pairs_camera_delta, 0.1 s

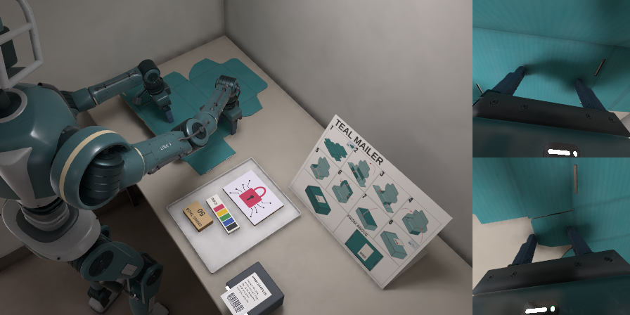R -35 -116 1589, -2 56 83, -66 -63 41, 61. L -270 -176 1635, 10 54 84, -53 -68 50, 100. Base. Camera 1234, -2 -59 -81

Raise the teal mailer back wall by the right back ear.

R: position x=-1 y=-3 z=+3 rotation rx=+2.0 ry=+1.0 rz=-0.8 grip=-1 | L: position x=-2 y=+9 z=+13 rotation rx=-0.2 ry=-0.4 rz=-0.3 grip=+1 | base forward=+0 left=+0 turn_left=+0.0
